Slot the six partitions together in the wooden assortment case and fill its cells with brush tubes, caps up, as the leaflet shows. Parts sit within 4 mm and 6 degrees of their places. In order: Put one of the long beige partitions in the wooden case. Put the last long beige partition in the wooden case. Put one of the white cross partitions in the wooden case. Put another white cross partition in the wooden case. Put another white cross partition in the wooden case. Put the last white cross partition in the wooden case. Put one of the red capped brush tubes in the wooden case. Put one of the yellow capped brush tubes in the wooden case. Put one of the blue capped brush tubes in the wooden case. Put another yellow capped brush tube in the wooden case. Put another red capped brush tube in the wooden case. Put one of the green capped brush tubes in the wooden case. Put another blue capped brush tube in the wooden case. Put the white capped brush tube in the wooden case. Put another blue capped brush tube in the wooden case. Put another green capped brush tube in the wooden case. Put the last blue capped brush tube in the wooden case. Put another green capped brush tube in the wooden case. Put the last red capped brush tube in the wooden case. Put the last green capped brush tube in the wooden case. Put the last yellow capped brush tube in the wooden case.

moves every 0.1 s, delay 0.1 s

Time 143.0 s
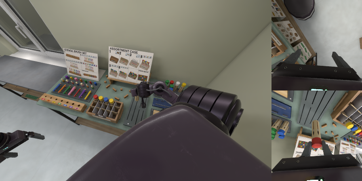C554 R499643349483583554405501469035e585611277 L361645261500600500425500434110e381548195 E459554

R445500495500489501500e464514529
R445500495500490501500e462511529
R447500495500491500500e461508528
R454499496500494500500
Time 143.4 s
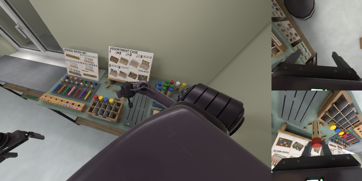C554 R471644347474583550412501453035e566618294 L362645260500600500425500434110e381548194 E459554

R463499497500497501500
R477499497
R489499498
hold
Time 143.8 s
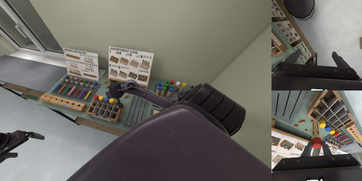C554 R460644345472583549413500451035e558618299 L362645260500600500425500434110e381548194 E459554

R501499500
hold
hold
hold
hold
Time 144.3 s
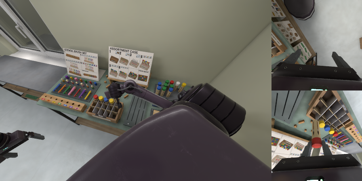C554 R459644346472582549413500450035e558618300 L362645260500600500425500434110e381548194 E459554

hold
R503499500
hold
R502500499
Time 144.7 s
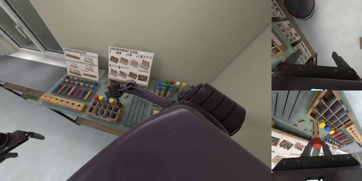C554 R460644346472582549413500450035e558618300 L362645260500600500425500434110e381548194 E459554

hold
hold
R501507499
R501517499
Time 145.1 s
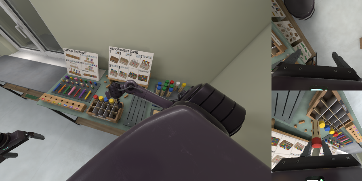C554 R460645345472582549413500451035e559617301 L362645260500600500425500434110e381548194 E459554

R502529499500499500500
R502540499
R502547499
R502549500499500501500
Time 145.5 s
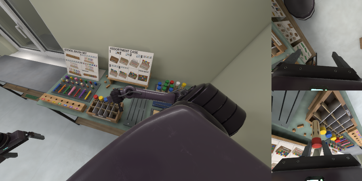C554 R459662345472583549413501450035e564607314 L362645260500600500425500434110e381548194 E459554

R502543500
R502533499
R501521498
R501511498
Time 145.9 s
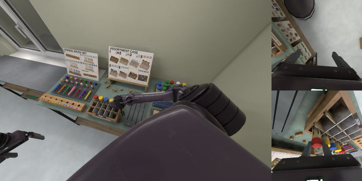C554 R460677346472583549413499450035e563606317 L362645260500600500425500434110e381548194 E459554

R501505498
hold
hold
R501501500500500500510
R501501499500500500507
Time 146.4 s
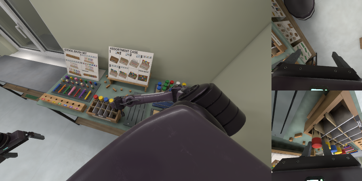C554 R460678346472582549413500450035e562606317 L362645260500600500425500434110e381548194 E459554

hold
hold
hold
hold
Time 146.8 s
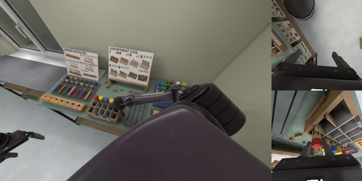C554 R460679345472583549413500450042e562606317 L362645260500600500425500434110e381548194 E459554

hold
R501499500
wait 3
R501492499
R501481499
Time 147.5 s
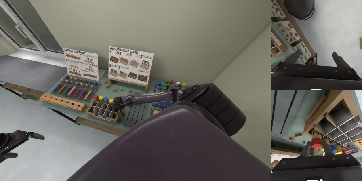C554 R460679345472583549413500450042e562606317 L362645260500600500425500434110e381548194 E459554

R502469500e504500498
R502458501e504504493
R505451503e503512483
R509449505e498521472
